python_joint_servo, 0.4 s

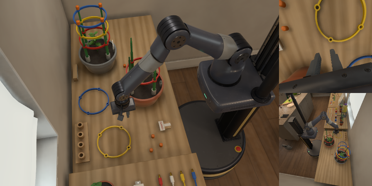R joints -8 64 72 0 44 95, 581 77 118, 0 -1 -100, 100 7 0, 26. Torso joints 582. Base. Camera 598 684 1213, -9 -55 -83, -98 17 -1
arm.servo_j([-0.147, 1.112, 1.261, -0.007, 0.767, 1.655])
arm.gripper.move(0.026)
torso.move(0.582)
base.move(0.000, 0.000, 0.000)

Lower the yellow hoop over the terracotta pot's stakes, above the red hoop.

arm.servo_j([-0.262, 1.226, 1.222, -0.001, 0.693, 1.698])
